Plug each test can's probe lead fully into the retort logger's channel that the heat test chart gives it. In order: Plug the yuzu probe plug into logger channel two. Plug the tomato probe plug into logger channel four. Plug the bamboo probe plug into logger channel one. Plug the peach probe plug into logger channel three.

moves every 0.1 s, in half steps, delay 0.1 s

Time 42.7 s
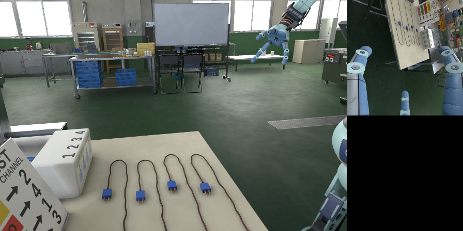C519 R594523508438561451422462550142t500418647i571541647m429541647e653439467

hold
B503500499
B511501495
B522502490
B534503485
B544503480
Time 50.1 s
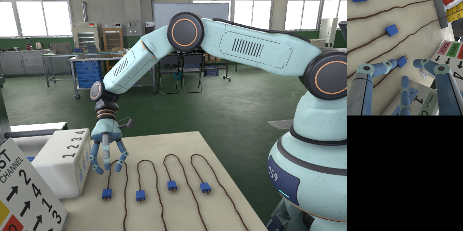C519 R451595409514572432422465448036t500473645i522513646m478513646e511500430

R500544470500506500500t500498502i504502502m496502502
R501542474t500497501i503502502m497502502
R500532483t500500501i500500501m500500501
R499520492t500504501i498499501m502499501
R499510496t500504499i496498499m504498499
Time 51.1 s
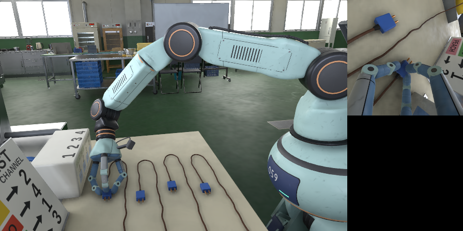C519 R450607401511572431420465451015t500480645i507504640m486513644e509507427

R500500500m510485493
R500492500i498499500m509485494
R500480500
R500464500t500507498i504503503m503487497
R500456500
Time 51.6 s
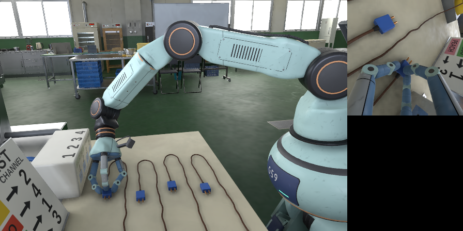C519 R450605401511572431420465451012t500480645i504502639m486513645e509505427

R500470500t500507497i506503503m501489497
Rt500506498i506503503m501492498
Ri504502502
Rm504493497
R500498500
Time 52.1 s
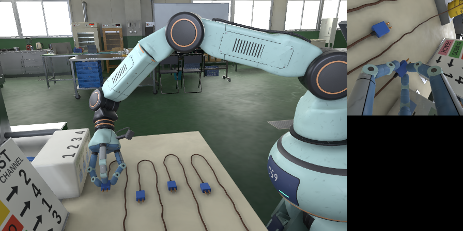C519 R450599401511572431420465451020t500478646i511506643m482510646e510500426

R499490504500508500500
R499482509500520500500
R499478515500528500500
R498476518500532500500
R499478520500534500500
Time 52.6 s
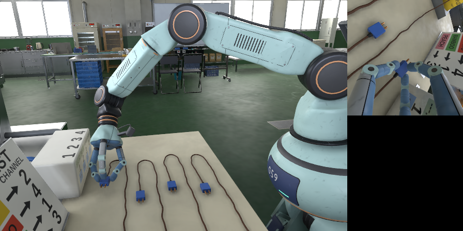C519 R450596403502572430415465462021t500479646i511506643m481510646e512494428

R501482519500536500500
R501486521499536498500
R501488521499536498500
R501492521500536500500
R499494522502536499500
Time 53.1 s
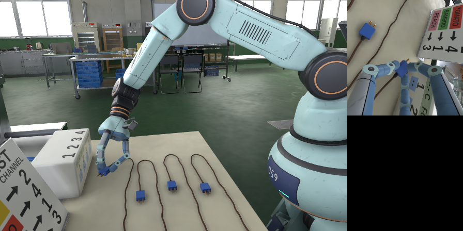C519 R449591408479572433406466492021t500479646i511507643m481510646e518483429

R499494522502536499500
R501496521500536500500
R501498521500534500500
R501498519500536500500
R501498519500536500500
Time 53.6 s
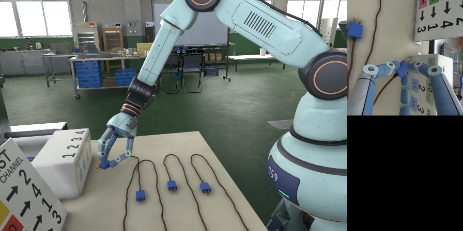C519 R449590415458572444409466524021t500479646i511507643m481510646e523475429

R501500521500536500500
R499502522500536500500
R497504520500536500500
R494506519502536499500
R492508520502536499500
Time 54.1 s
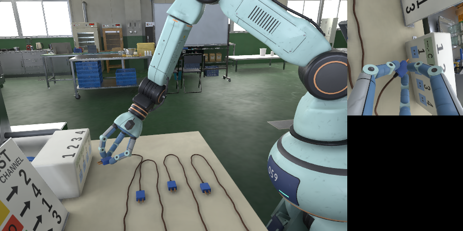C519 R448590421442572461422466553021t500479646i511507643m481510646e526470427

R488512519500536500500i498499499m508493496
R487514516500536500500t500505498i501500500m506494497
R486516509500530500500i499500500m507493497
R487514505500524500500t500507497i498499499m508492496
R488512502502518499500t500506498i499500500m506493497
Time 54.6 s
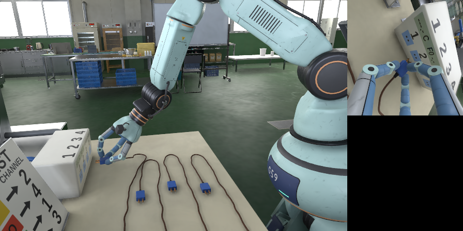C519 R445593426433572482443467575020t500479646i511506643m482510646e525471424

R490508502502512499500t500505498i501500500m504493497
R492506501
R493506498501502502500
hold
hold
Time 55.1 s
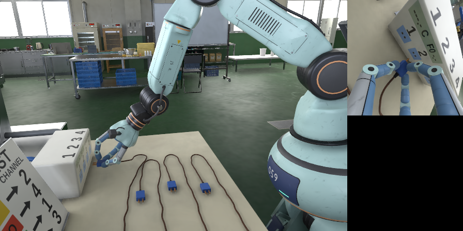C519 R442596427432572489451466580020t500479646i511506643m482510646e523473422

hold
R485502499503500501500
R471504498505498502500
R471504496
R478502497
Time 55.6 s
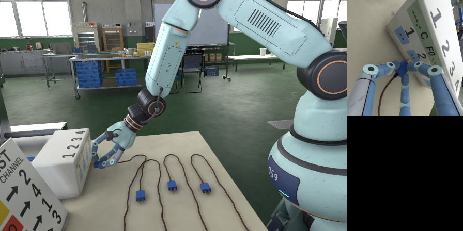C519 R439597426431572490451464579020t500479646i511506643m482510646e522474421

R482500498
R486500497
R490500497
Rt500506498i499500500m506494497
Rt500508497i497499499m509493496
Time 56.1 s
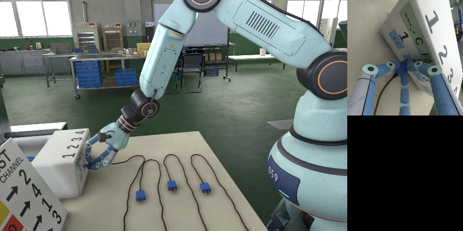C519 R435597426431572490450464579021t500478646i511506643m481509646e520476420

Rt500509496i496498498m510492495
R496500499t500513494i492495495m515490492
R493500498t500521490i484491489m524484484
R491500499t500526486i481489484m530480477
R489500498i486492488m529478477
R486500497t500525486i492495495m530475476
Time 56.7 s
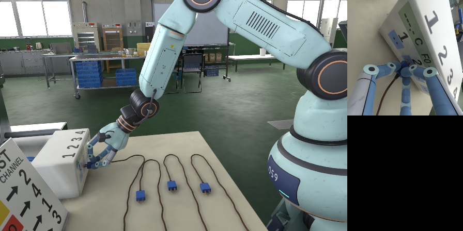C519 R434597425431572490450464579011t500481645i497499634m484512645e520477420

R484500497i498499501m530475475
R482500496t500525485i500500503
R479500495
R479502495t500526485i501502504m530474474
R484500497
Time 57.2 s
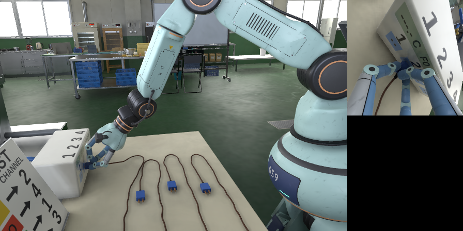C519 R432597425432572490450464579014t500481645i493496631m484512645e519478420

R484498497t500525486i496498499m532480476
R494498500
R501498502
R503500501
R501500502
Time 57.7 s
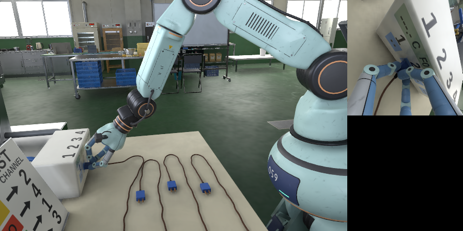C519 R433597425432572490450464579014t500481645i494496631m484512646e519477420

hold
Ri495497496m531478475
Rt500519490i496498498m525483483
Rt500507497i499499499m509494496
R500498500t500499500i501500500m499500500
Rt500497500i503502501m498501500
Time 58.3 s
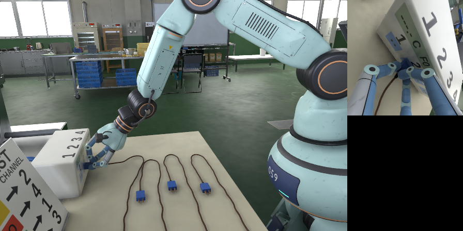C519 R433597425431572490451464579015t500481645i494496632m484513646e519477420

hold
hold
hold
hold
R503500501
R504498501
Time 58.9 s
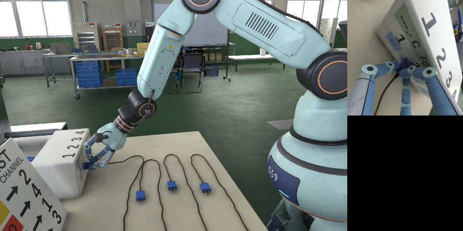C519 R433597425431572490451464579016t500478646i497498633m482514646e520477420

R505498502t500499500m499501500
R511498502
R518494502500498500500t500497500i508504504m498501500
R525486504500492500500i516509509m497499500
R531476504500484500500t500498501i519511511
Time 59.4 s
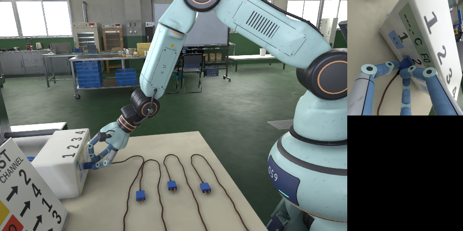C519 R435596426431572489450464579017t500477646i498499633m481515646e521476420

R534474500500474500500i517510509m498499500
R537474497500466500500t500496501i514508506m496501500
R538480493499462498500i510505503
R536484489499462498500i506503502
R534490488499462498500i503502501
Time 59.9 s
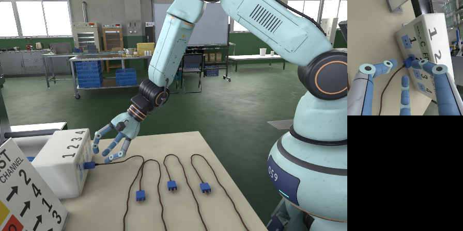C519 R445589424436572473432463564038t500472647i522512646m476514646e526469425

R531492486499462498500
R529496485499462498500i501501500
R526498484499462498500
R525498482499462498500
R525500480497462499500
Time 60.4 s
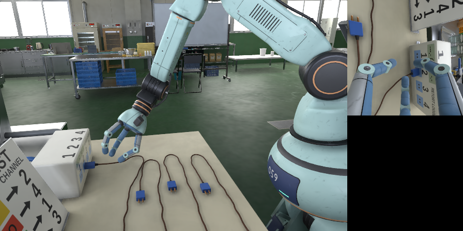C519 R454588420450572452414464536041t500471647i525514647m475515646e528469430

R525504480498462501500
R525506482500462500500
R525506482499462498500
R525508482499462498500
R525512482500462500500
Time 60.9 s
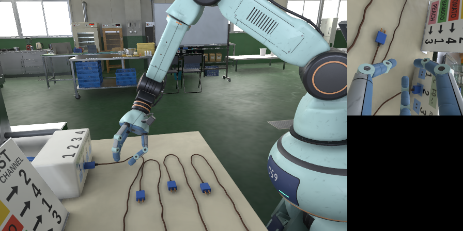C519 R461588414470572437407465504042t500471647i525514647m475515646e526472431

R525514482500462500500
R525518482499464498500
R527520481499464498500
R529524481500462500500
R527526481500462500500
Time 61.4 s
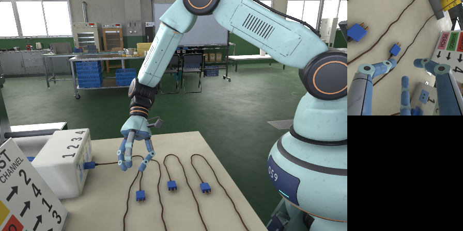C519 R469593409494572431411465471042t500471647i525514647m475515646e522478431

R526526484499470498500
R519520489499480498500
R511512494500488500500
hold
hold
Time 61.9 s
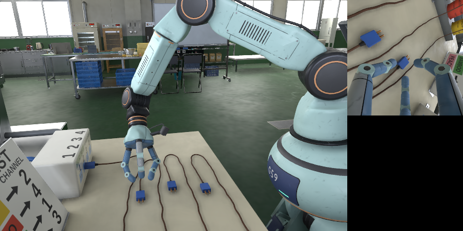C519 R476598405511572431420465451042t500471647i525514647m475515646e518484429

hold
R497512486t500503499i497498499m503498499
R497526474500502500500t500507498i491495497m508495497
R495532470t500503499i496498499m503498499
R497532475t500506498i493496497m507496497
